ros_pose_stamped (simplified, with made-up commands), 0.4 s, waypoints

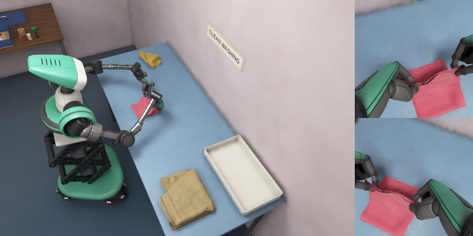R 558 -54 882, -46 37 -81, 88 9 -46, 0, tips 15 42 123, 17 53 125, 6 45 63, -10 43 56, -22 41 51. L 549 72 880, -38 -45 -81, -88 -9 46, 0, tips 16 -43 122, 16 -54 125, 6 -45 62, -10 -43 56, -22 -42 51. Base. Camera 149 -1276 2320, 28 57 -77, 91 -42 2
right_pose: {position: {x: 0.5582, y: -0.0540, z: 0.8822}, orientation: {x: -0.675, y: -0.670, z: 0.035, w: 0.305}}
right_gripper: {position: 0.0000}
right_thumb: {thumb_x: 0.0148, thumb_y: 0.0423, thumb_z: 0.1226}
right_index: {index_x: 0.0171, index_y: 0.0528, index_z: 0.1247}
right_middle: {middle_x: 0.0065, middle_y: 0.0451, middle_z: 0.0627}
right_ring: {ring_x: -0.0099, ring_y: 0.0426, ring_z: 0.0557}
right_little: {little_x: -0.0217, little_y: 0.0414, little_z: 0.0508}
left_pose: {position: {x: 0.5490, y: 0.0724, z: 0.8803}, orientation: {x: 0.737, y: -0.602, z: -0.006, w: 0.307}}
left_gripper: {position: 0.0000}
left_thumb: {thumb_x: 0.0162, thumb_y: -0.0433, thumb_z: 0.1224}
left_index: {index_x: 0.0162, index_y: -0.0545, index_z: 0.1253}
left_middle: {middle_x: 0.0063, middle_y: -0.0453, middle_z: 0.0624}
left_ring: {ring_x: -0.0105, ring_y: -0.0430, ring_z: 0.0556}
left_little: {little_x: -0.0220, little_y: -0.0420, little_z: 0.0506}
base: {forward: 0.0000, left: 0.0000, turn_left: 0.000}

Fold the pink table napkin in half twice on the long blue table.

right_pose: {position: {x: 0.5783, y: -0.0520, z: 0.8589}, orientation: {x: -0.674, y: -0.652, z: 0.078, w: 0.339}}
right_gripper: {position: 0.0001}
right_thumb: {thumb_x: 0.0198, thumb_y: 0.0713, thumb_z: 0.1069}
right_index: {index_x: 0.0228, index_y: 0.0223, index_z: 0.1064}
right_middle: {middle_x: 0.0065, middle_y: 0.0449, middle_z: 0.0628}
right_ring: {ring_x: -0.0100, ring_y: 0.0428, ring_z: 0.0554}
right_little: {little_x: -0.0213, little_y: 0.0414, little_z: 0.0508}
left_pose: {position: {x: 0.5692, y: 0.0745, z: 0.8569}, orientation: {x: 0.734, y: -0.582, z: -0.046, w: 0.347}}
left_thumb: {thumb_x: 0.0197, thumb_y: -0.0715, thumb_z: 0.1069}
left_index: {index_x: 0.0233, index_y: -0.0224, index_z: 0.1070}
left_middle: {middle_x: 0.0063, middle_y: -0.0452, middle_z: 0.0627}
left_ring: {ring_x: -0.0107, ring_y: -0.0434, ring_z: 0.0555}
left_little: {little_x: -0.0212, little_y: -0.0412, little_z: 0.0512}
base: {forward: 0.0001, left: 0.0000, turn_left: 0.000}
